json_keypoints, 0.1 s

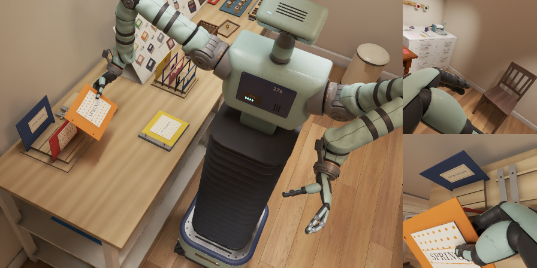R 199 -593 214, 93 32 -21, 7 -69 -72, 0, tips 13 32 105, 20 46 105, 6 44 106. L 497 205 498, 68 -58 -44, -61 -78 9, 81, tips 13 10 103, 18 -89 104, 3 -89 105. Base. Camera 1059 99 1322, -62 -18 -76, -41 90 11
{"right": {"points": [88.2, -630.7, 239.4, 198.6, -585.9, 221.7, 200.0, -599.8, 207.1], "thumb": [13.4, 31.9, 104.5], "index": [19.9, 45.7, 105.2], "middle": [6.1, 43.7, 105.9]}, "left": {"points": [415.2, 274.6, 551.1, 466.1, 165.2, 502.5, 527.9, 244.1, 493.7], "thumb": [12.7, 10.3, 103.3], "index": [17.8, -89.0, 104.3], "middle": [3.4, -89.5, 105.3]}, "base": [0.0, 0.0, 0.000]}

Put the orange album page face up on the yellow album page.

{"right": {"points": [64.2, -602.9, 217.6, 170.5, -552.0, 192.7, 168.8, -561.4, 174.6], "thumb": [12.4, 41.9, 101.5], "index": [19.7, 41.7, 104.1], "middle": [5.3, 37.7, 103.1]}, "left": {"points": [415.6, 275.6, 550.7, 466.4, 166.1, 502.2, 528.2, 245.0, 493.3]}}
